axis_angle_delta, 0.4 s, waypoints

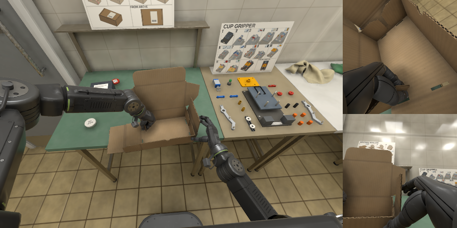R 451 -135 936, 67 58 -46, 71 -32 63, 81, tips 13 -7 104, 18 84 106, 3 87 105, -11 87 102, -23 83 88. L 517 89 865, -5 33 -94, -34 88 33, 0, tips 14 -30 104, 17 -41 105, 4 -42 104, -10 -41 102, -23 -39 92. Base. Camera 124 -8 1438, 64 -4 -77, -7 -100 0

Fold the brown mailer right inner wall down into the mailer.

right position: -0.4 1.0 0.2; rotation: -0.40 -0.58 0.71 10.5; gripper: 5.7; thumb: 0.0 1.1 0.2; index: 0.0 -0.1 0.0; middle: 0.0 0.0 0.1; ring: 0.0 -0.4 0.0; little: 0.0 0.0 0.1
left position: -0.2 0.5 -1.2; rotation: 0.68 0.73 -0.01 2.2; thumb: 0.0 -1.6 -0.5; index: -0.1 0.8 -0.4; middle: 0.0 0.1 0.0; ring: 0.0 0.0 0.0; little: 0.0 0.0 0.0
base: 0.0 0.0 0.0
